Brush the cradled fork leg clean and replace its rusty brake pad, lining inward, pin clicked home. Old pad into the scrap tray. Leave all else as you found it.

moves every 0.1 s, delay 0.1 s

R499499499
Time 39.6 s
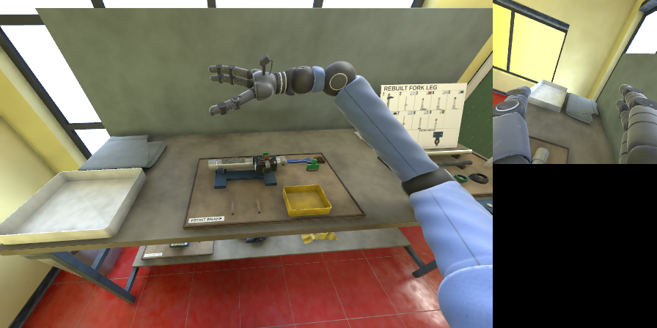C539 R478539382401507489487470595152t500408677i515590678m485590678e638595339

B496504500
B487513500
B477524500
B469532500
B465535500
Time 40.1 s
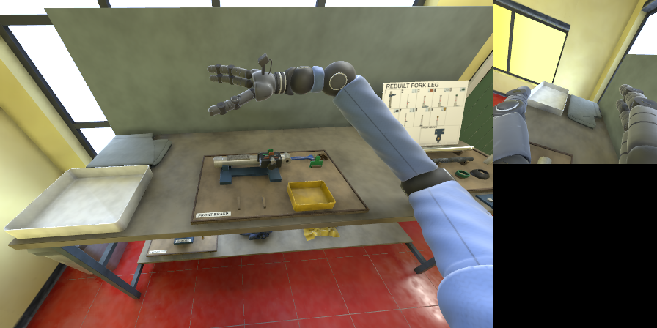C539 R477538382401507489487470595152t500408677i515590678m485590678e637594339

B467533500
B474526500
B486514500
hold
hold
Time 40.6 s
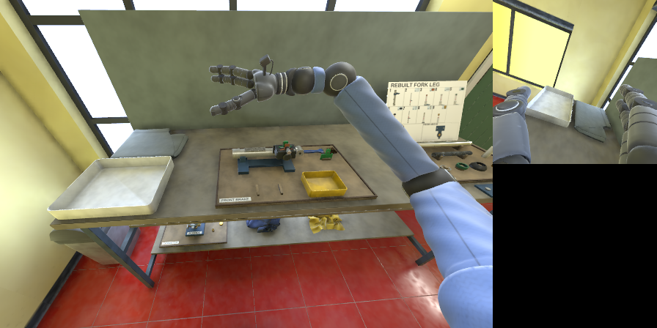C539 R479539383401507489487470595152t500408677i515590678m485590678e639595340

hold
hold
hold
hold
hold
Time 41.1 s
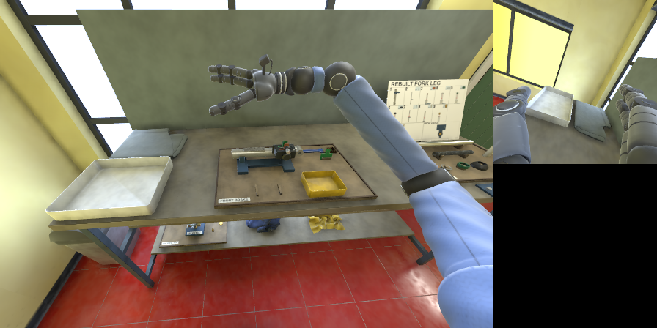C539 R478539382401507489487470595152t500408677i515590678m485590678e638595339

R499499499
hold
hold
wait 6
R505500501500500497500t500505500i500495500m500495500
R512502503500500494500t500512500i500488500m500488500
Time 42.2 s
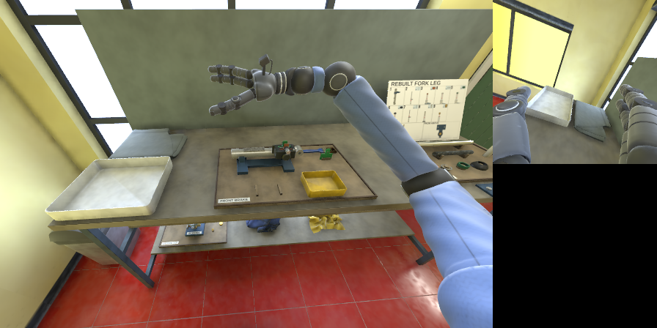C539 R478539382401507489487470595152t500408677i515590678m485590678e638595339

R518503505499501491500i500489500m500489500
R522504506499501489500t500510499i500490499m500490499
R525504508499500488500t500507499i500490499m500490499
R524504508499500488500t500506500i500489500m500489500
R524505507499501488500t500506500i500488500m500488500
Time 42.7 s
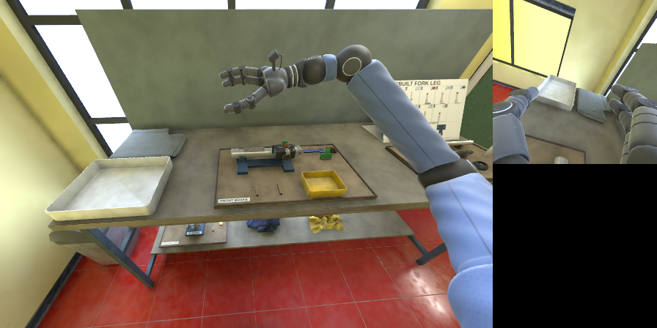C539 R490542386404524489483475595125t500424676i515572678m485572678e646580338

R524505507499501488500t500507500i500488500m500488500
R524505507499500487500t500508500i500488500m500488500
R524505508499501487500t500508500i500488500m500488500
R524505507499501488500t500508500i500488500m500488500e509467497
R524505507499501488500t500509500i500488496m500488496
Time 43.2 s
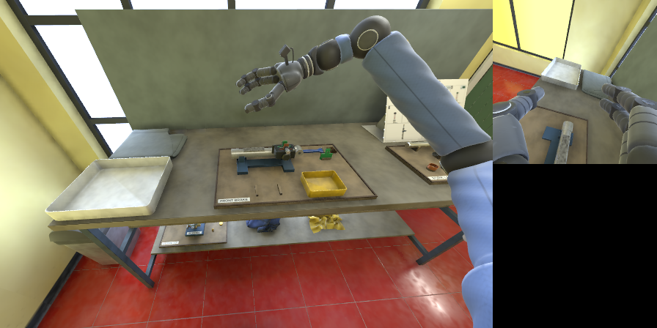C539 R504546391411544490480481596097t500435677i515554678m485554678e651564336

R524505507499502487500t500509500i500488491m500488491
R523506508499502487500t500510500i500487484m500487484e505465496
R523506507499501488500t500509500i500488486m500488486e509460492
R523506507500501488500t500511494i500489491m500489491e509458490
R524506507500502487500t500512489i500491497m500491497e505458491
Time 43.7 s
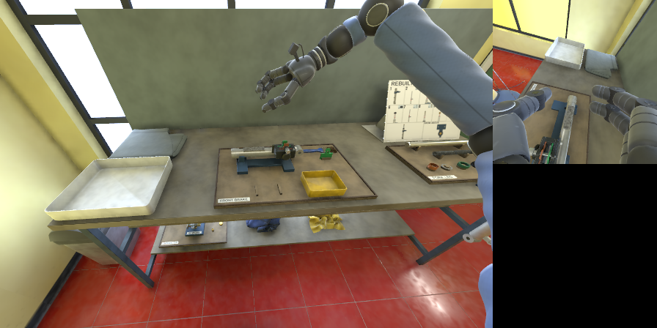C539 R518550396421561491479487597062t500449677i515533662m485533662e654545333

R524507508499502487500t500512485i500496499m500496499e502459492
R523507507499502488500t500513487i500496500m500496500e500460492
R522507507500502488500t500510492e499462492
R523507507500502488500t500507497i500498500m500498500e497462492
R522507507500502488500t500505500e496463492
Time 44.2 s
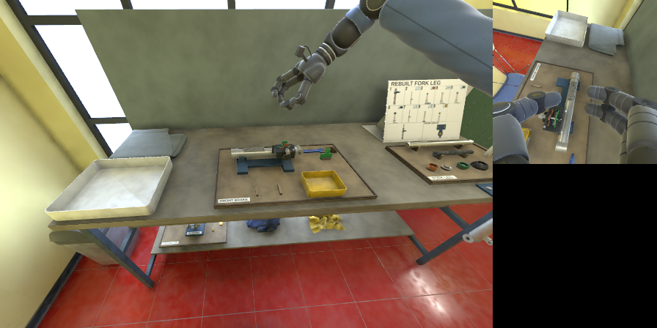C539 R531555400436576493480493598035t500469659i515526660m485526660e654524328

R523508507501502488500t500495503i500497499m500497499e494464493
R522508507501502487500t500502500i500499500m500499500e493466493
R522508507500502488500i500501500m500501500e491467494
R522508507500502488500i500501500m500501500e489467495
R523508508500503488500e488468495
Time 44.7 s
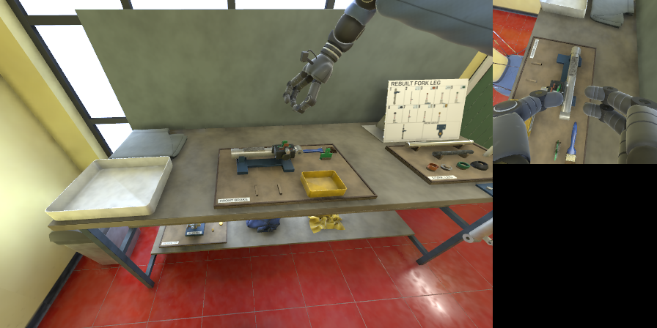C539 R545561405452588494483497598031t500472659i515525660m485525660e651506324

R523509508501503488500e487469495
R522509507501502488500e486471496
R522509506501502488500e485472496
R521509507501503488500e484473497
R522510507501503488500e483474497
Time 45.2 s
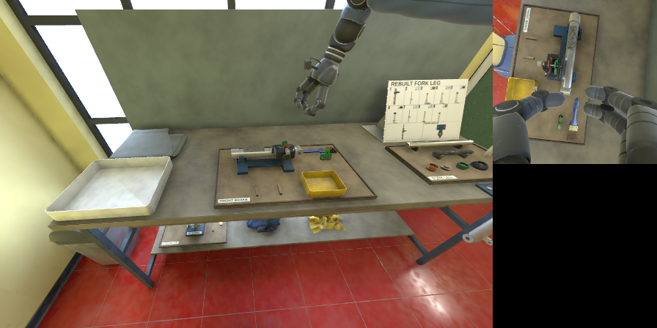C539 R558567409471596497487500599031t500472659i515525660m485525660e644490321

R522510508501502488500e481475498
R521511507502502488500e480476499
R519514506502503487500e478477501
R517517505501503487500e476481504
R514520505501502490500e483492507
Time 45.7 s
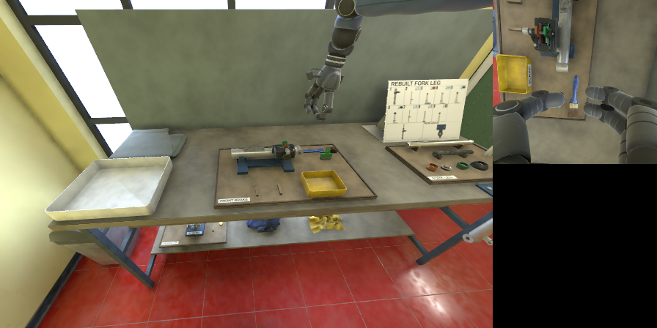C539 R571575414492600499492500600031t500472659i515525660m485525660e633477321

R512522504501501494500e494503508
R510525503501501497500
R507527502
R503527500
R501526499
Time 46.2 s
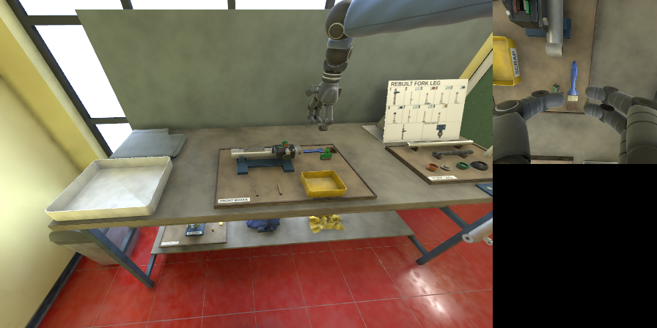C539 R577588416500600500494500600031t500472659i515525660m485525660e633482324

R499526499e503514508
R499526499
R499520500
R499514499
R499506499
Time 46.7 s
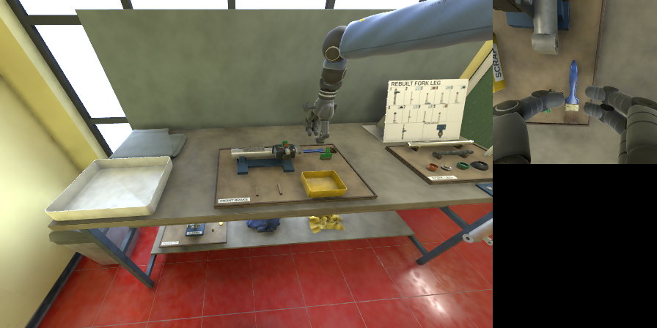C539 R577602416500600500494500600031t500472659i515525660m485525660e635488327

hold
hold
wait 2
R498498498
R498497498
hold
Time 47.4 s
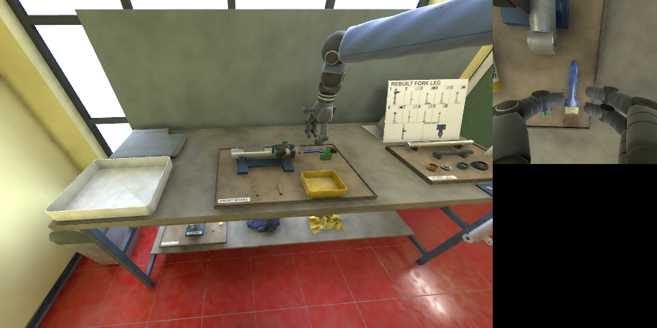C539 R577603416500600500494500600031t500472659i515525660m485525660e635488327

hold
hold
R499512498500499499500
R499526497500498499500e501513508
R499533497e502517509
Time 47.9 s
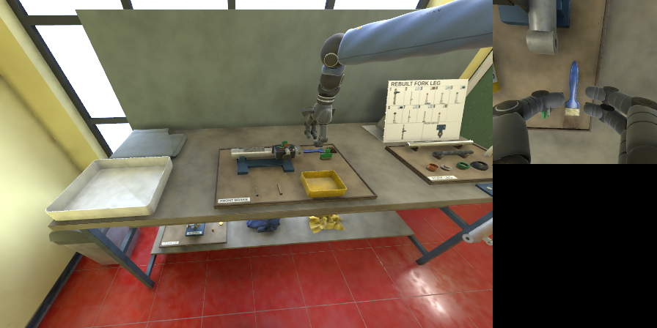C539 R577608415501600500493500600031t500472659i515525660m485525660e636490329

R499529498e503517508
R499517498
hold
R499498499
hold
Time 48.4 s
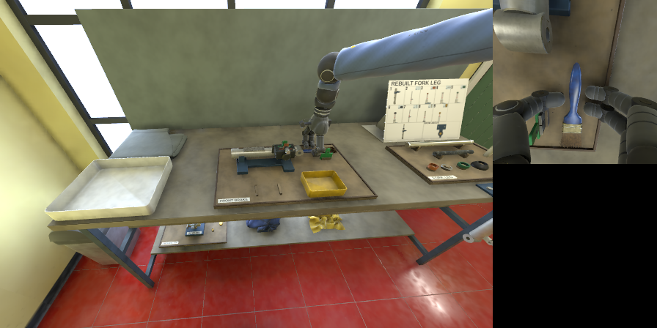C539 R577616415501600500492500600031t500472659i515525660m485525660e636494330

hold
R500500499
R499501499
R499501499
R499501499
R499502499
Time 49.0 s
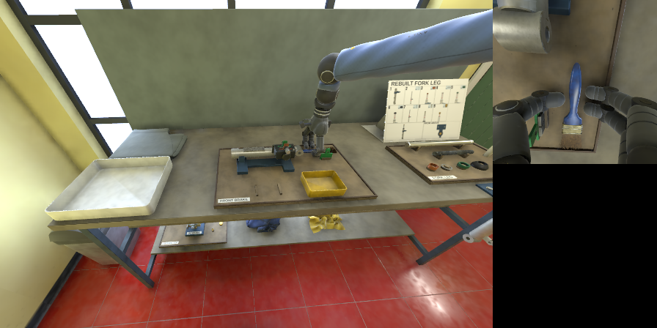C539 R577617415500600500492500600031t500472659i515525660m485525660e636495331

R499502499
R499501499
R499498499
Rt500501500
hold
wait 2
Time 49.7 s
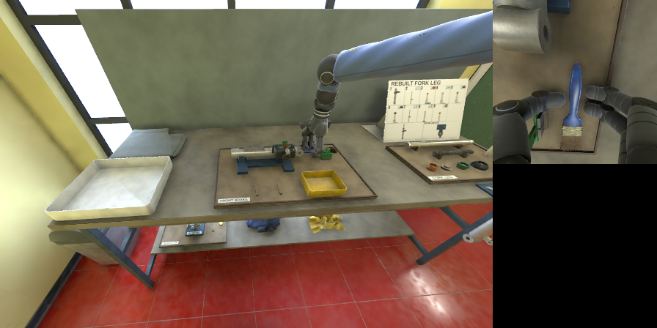C539 R577618415500600500492500600030t500473658i515525660m485525660e637495331

hold
R499499499t500505500i500495500m500495500
hold
Rm500495500
Rt500503500i500495500m500495500
Ri500495500m500495500
Rt500503500m500495500
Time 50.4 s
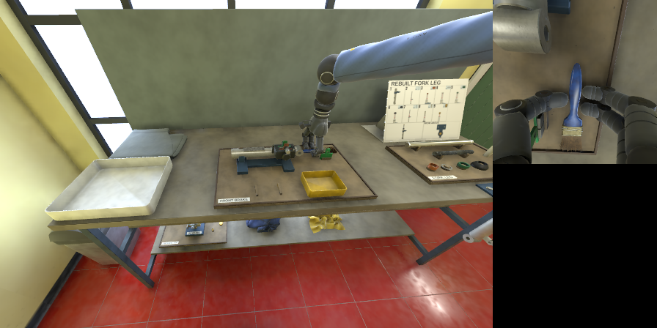C539 R577618415500600500492500600018t500478659i515519660m485519660e637495331

Rt500503500i500495500m500495500
Rt500499500i500495500m500500501
Rt500502499i500499499m500498499
Rt500510494i500493496m500492495
Rt500519489i500487492m500485491
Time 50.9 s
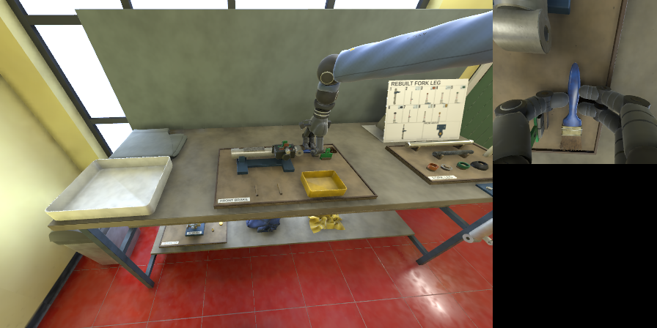C539 R577618415500600500492500600014t500479659i515515660m485516660e636495331

Rt500521487i500484491m500483490
Ri500484491
Rt500521488i500482491m500482491
hold
Ri500482490
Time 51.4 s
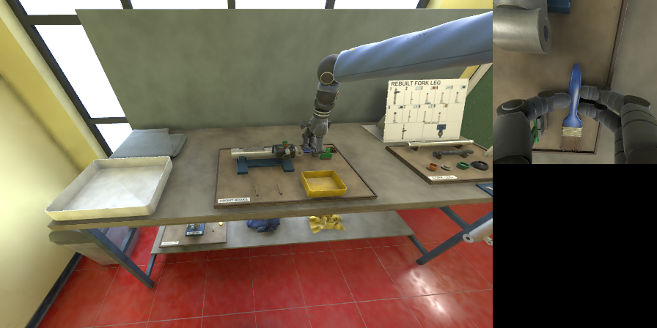C539 R577618415500600500492500600010t500482658i515515659m485515659e637495331

hold
R499495499499497500500
R499484499498491501500
R494471498496484502500
R483460496495479502500e478477502
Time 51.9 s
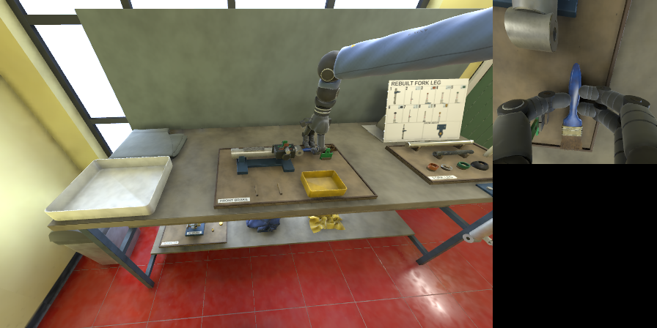C539 R576612414499600497479503598010t500482658i515515660m485515660e635492330

R470458494494477502500e470474505
R459463492495480502500e468478507
R454470491496483503500e469483509
R452473489496485503500e469485509
R452474487496485503500e469486508
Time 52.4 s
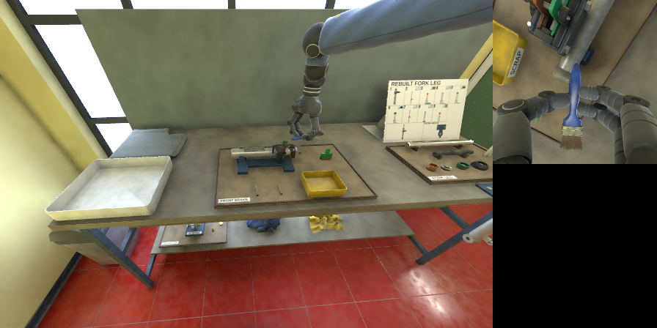C539 R556594410497599488446509584010t500482658i515515660m485515660e619480332

R452476484496485502500e469487507
R453478479496484503500e472488505
R453482474496484504500e478490503
R456485470496484505500e483492502
R459489466496484505500e488494501
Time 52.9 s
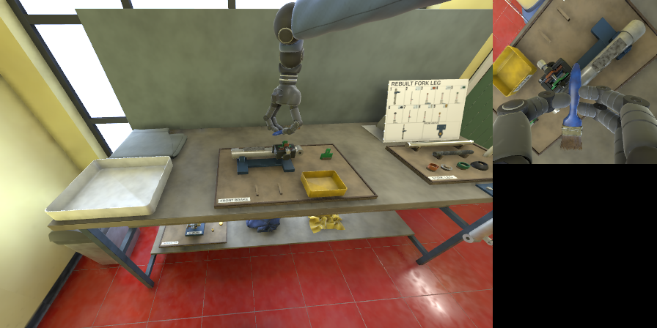C539 R534585400496598481426510566010t500482658i515515660m485515660e608473333

R461493461496484505500e492497501
R464496458496484505500e496499501
R466498457496483506500t500520487m500481489e498501502
R467500458495482506500e497502503
R473504465495483506500e496504505
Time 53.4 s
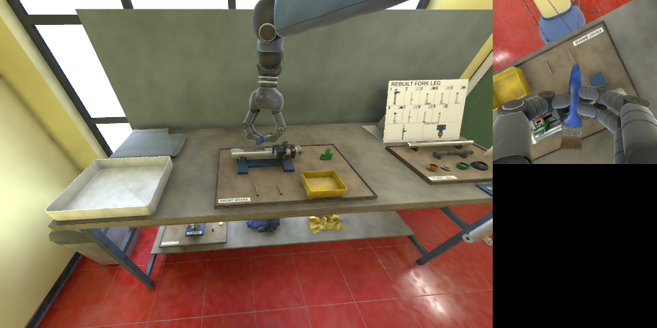C539 R513582377495596472407505536010t500482658i515515660m485515660e602470333

R484508480496485506500
R494509493497488505500
R499505499498494503500
hold
hold
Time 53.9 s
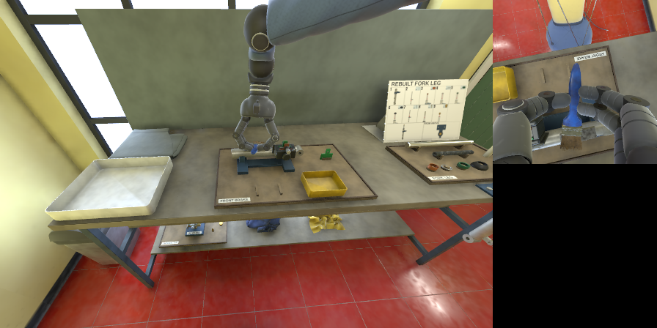C539 R509585372494594467402500519010t500482658i515515660m485515660e601471335

hold
R505503501
R510507502
R513511501
R513513500
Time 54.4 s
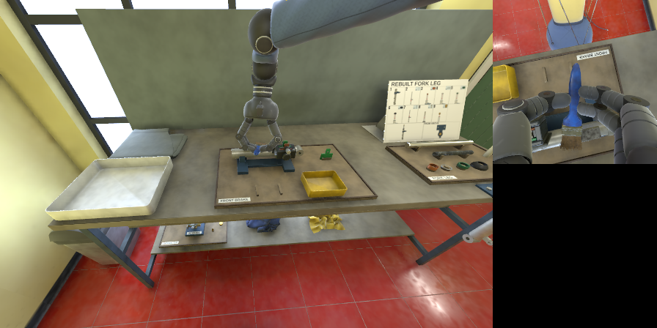C539 R512588372494594467402500519010t500482658i515515660m485515660e604473335

R510511500
R504508500
R488504498e492502505
R473502497e481502509
R464500496e477504512
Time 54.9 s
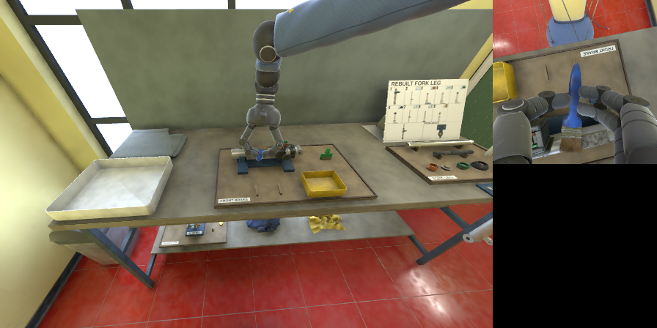C539 R510593372494594467402500519010t500482658i515515660m485515660e602475338

R464500496e477505513
R465500496e478505512
R469499497
R493499499
R520499501
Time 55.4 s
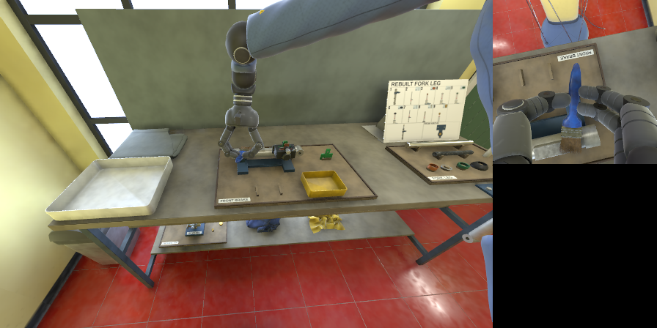C539 R496593371495594467402501519010t500482658i515515660m485515660e593476342

R535499501
R536499501e525499490
R533499502e521497489
R527499502e517498491
R504500499
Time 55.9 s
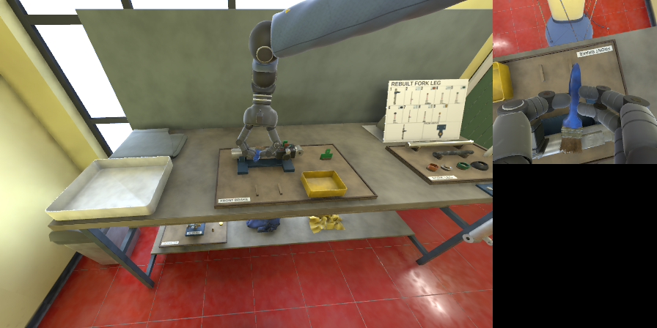C539 R514593373493594467402500519010t500482658i515515660m485515660e605475336

R479500498
R465500497
R463500496e475503512
R464499495
R469498496t500520488i500481488
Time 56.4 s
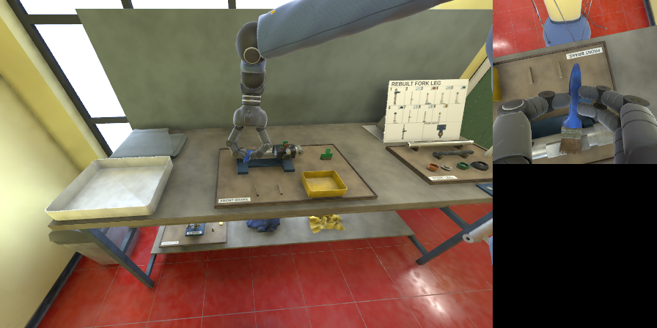C539 R499593371494594467402501519010t500482658i515515660m485515660e594476341

R494500499
R520500501
R534499502e526499491
R535499501e524498490
R533499502e522498490
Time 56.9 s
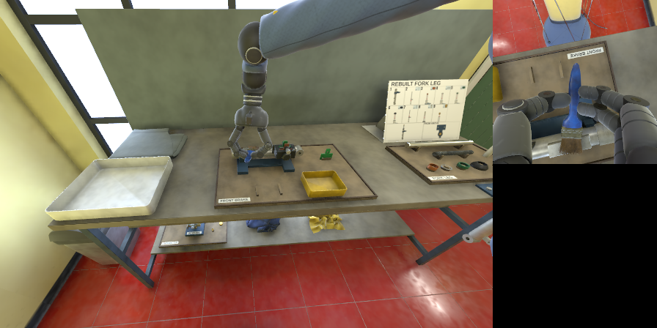C539 R507593372493594467402500519010t500482658i515515660m485515660e601476339

R528500501
R505500499
R479500498
R465500497
R463500496e475503511
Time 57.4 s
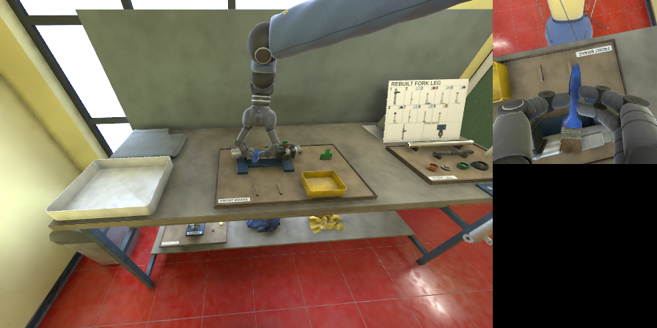C539 R506594372494594467402500519010t500482658i515515660m485514659e600477339

R464499496e476503510
R469498496e480504509
R494499498e498503503
R520500501e517502496
R534499502e526501492
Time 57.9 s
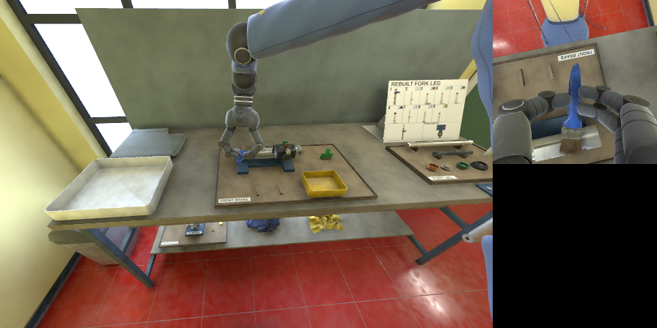C539 R500593371494594467402501519010t500482658i515515660m485515659e596476341

R535500502e525500491
R533499502e523499491
R531496500e521498490
R523480494e516489485
R514464487e512481479
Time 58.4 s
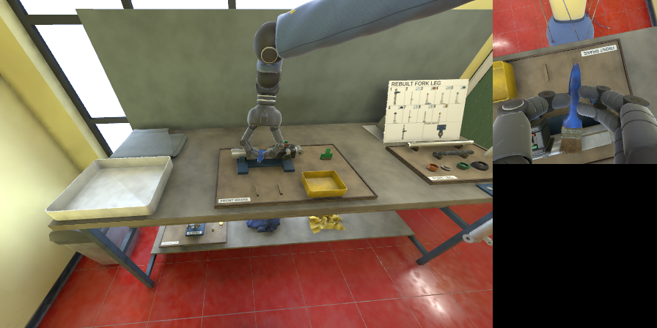C539 R517591371493594467402500519010t500482658i515515660m485515660e608474334

R510463473e517482476
R511474463e523489477
R508486474
R503495490
hold
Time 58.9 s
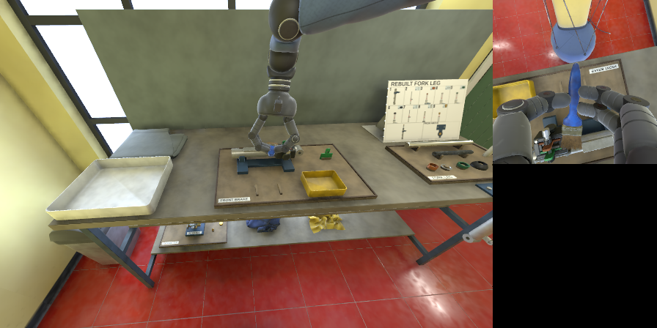C539 R521579360493594467402500519010t500482658i515514660m485514660e616468325

hold
R505494506501503499500
R514487513502507498500
R523478521503513496500
R528471526504519494500
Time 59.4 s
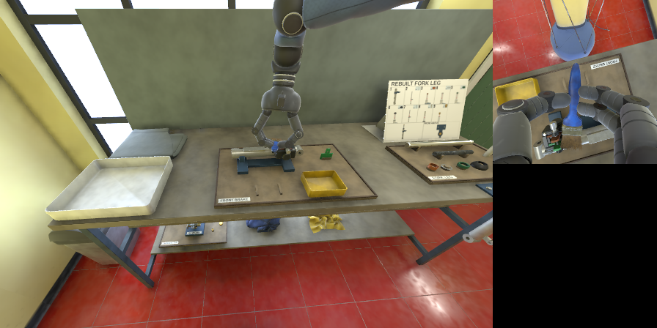C539 R527575366493595470404502530010t500482658i515514660m485514660e618466322

R529467528505522493500e504486483
R530468529505523492500e496477479
R532475531505525492500e492476480
R533483532506526491500e495487488
R535497534506525492500e503501499
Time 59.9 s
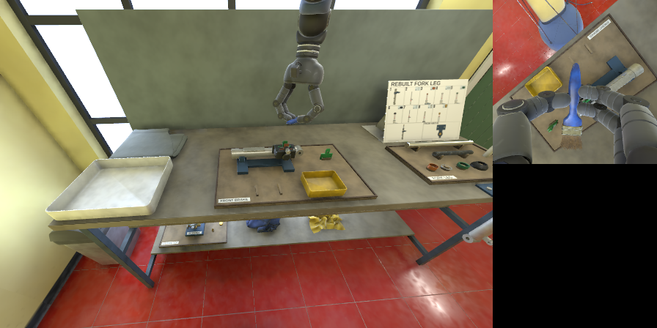C539 R544561383494598481427509568010t500482658i515514660m485514660e618457312

R535511534506524493500e510511506
R533523532505522495500e515519511
R529531528505519496500e517524513
R526538525505517497500e518526514
R523541522505515497500e517527514
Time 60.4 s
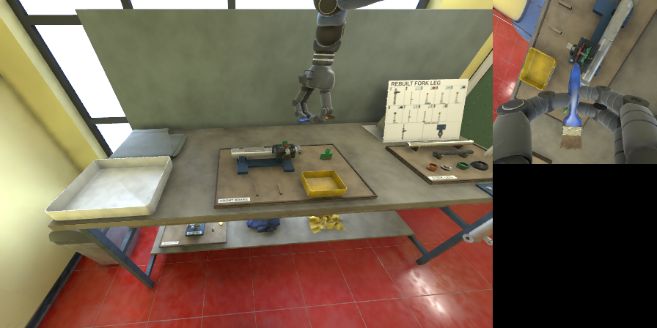C539 R561574400497599490459508591010t500482658i515514660m485514660e625467317

R521542521505514497500e519533517
R520543520504514498500
R521544520504514498500
R520544519505513498500
R516543516504511498500e510528513
